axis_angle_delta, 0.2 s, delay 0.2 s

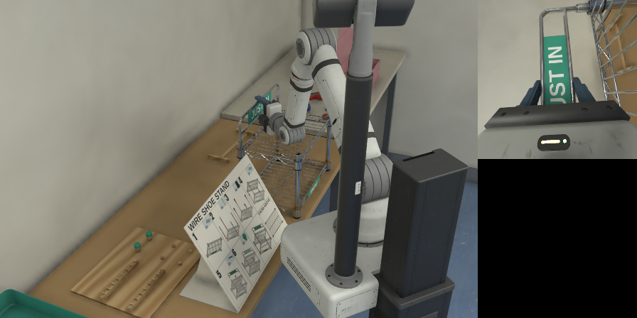R 735 -5 314, 100 7 1, 1 -1 -100, 63. Base. Camera -944 767 1196, 80 -33 -51, -40 -92 -3

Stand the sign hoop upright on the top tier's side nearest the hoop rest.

position: -0.1 -0.5 -0.3; rotation: -0.75 -0.65 -0.12 0.2; gripper: 5.3
base: 0.0 0.0 0.0
